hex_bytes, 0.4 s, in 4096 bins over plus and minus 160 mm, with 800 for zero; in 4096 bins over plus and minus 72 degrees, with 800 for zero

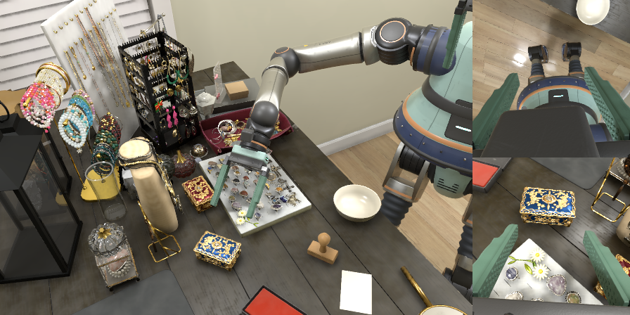R -61 705 642, -37 57 -73, -89 -1 45, 80. L 386 383 644, 0 100 0, -79 0 61, 80. Camera 775, -5 65 75, 100 7 0

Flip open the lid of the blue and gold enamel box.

7EB7F18658057F68087B2800800800800800800000
